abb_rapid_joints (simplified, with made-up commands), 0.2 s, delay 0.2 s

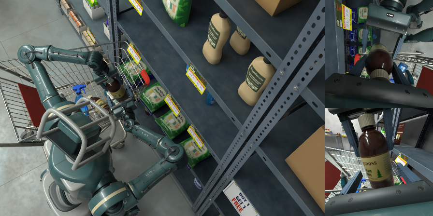R joints 100 0 -114 108 -26 -32 -71, 354 256 993, 23 97 -12, 93 -18 32, 98. L joints 0 107 26 131 116 -78 124, 341 280 1049, 27 -19 -94, -94 18 -30, 67. Torso joints 324. Base. Camera -58 -551 2522, 32 36 -88, 82 -56 7
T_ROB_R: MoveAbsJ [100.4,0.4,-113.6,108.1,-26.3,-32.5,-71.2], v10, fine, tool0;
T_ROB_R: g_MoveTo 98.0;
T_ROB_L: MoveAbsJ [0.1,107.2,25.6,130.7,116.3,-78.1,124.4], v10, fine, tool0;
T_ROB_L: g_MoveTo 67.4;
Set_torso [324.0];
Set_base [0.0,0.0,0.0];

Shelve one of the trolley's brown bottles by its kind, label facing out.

T_ROB_R: MoveAbsJ [99.5,-3.1,-113.0,103.3,-25.8,-31.1,-71.0], v100, fine, tool0;
T_ROB_R: g_MoveTo 58.0;
T_ROB_L: MoveAbsJ [0.4,107.0,25.7,130.7,116.4,-78.2,124.5], v10, fine, tool0;
T_ROB_L: g_MoveTo 56.6;
Set_base [0.0,-0.2,0.0];
